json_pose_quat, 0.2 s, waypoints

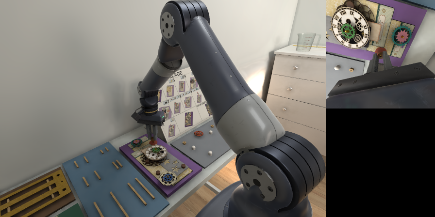R 559 -54 50, -4 5 -100, 86 51 -1, 16. Base. Camera -15 310 537, 71 -54 -46, -63 -77 -7
{"arm": {"position": [0.559, -0.054, 0.050], "rotation": [0.031, -0.494, -0.869, -0.010], "gripper": 0.016}, "base": [0.000, 0.000, 0.000]}

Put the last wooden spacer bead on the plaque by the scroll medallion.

{"arm": {"position": [0.559, -0.055, 0.042], "gripper": 0.000}}
